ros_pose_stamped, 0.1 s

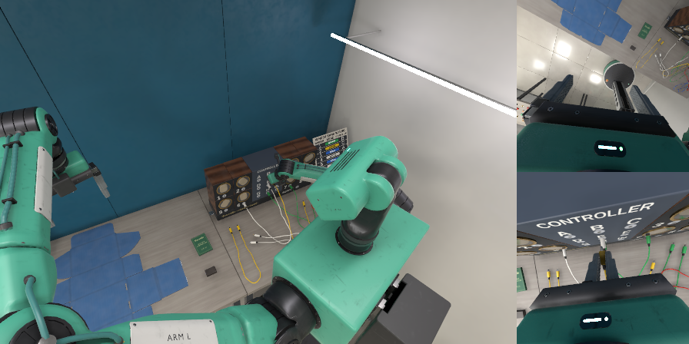R 622 -379 217, 46 -14 -88, -29 -96 0, 11. L 529 398 780, 0 0 -100, 0 -100 0, 110. Base. Camera -34 391 1283, 50 -50 -70, -70 -71 1
right_pose: {position: {x: 0.6220, y: -0.3791, z: 0.2175}, orientation: {x: 0.958, y: -0.139, z: 0.246, w: 0.038}}
right_gripper: {position: 0.0107}
left_pose: {position: {x: 0.5290, y: 0.3976, z: 0.7797}, orientation: {x: 1.000, y: 0.000, z: -0.001, w: 0.000}}
left_gripper: {position: 0.1100}
base: {forward: 0.0000, left: 0.0000, turn_left: 0.000}

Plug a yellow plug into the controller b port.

right_pose: {position: {x: 0.6228, y: -0.3804, z: 0.2184}, orientation: {x: 0.958, y: -0.140, z: 0.248, w: 0.038}}
right_gripper: {position: 0.0000}
left_pose: {position: {x: 0.5282, y: 0.3972, z: 0.7800}, orientation: {x: 1.000, y: 0.000, z: -0.001, w: 0.000}}
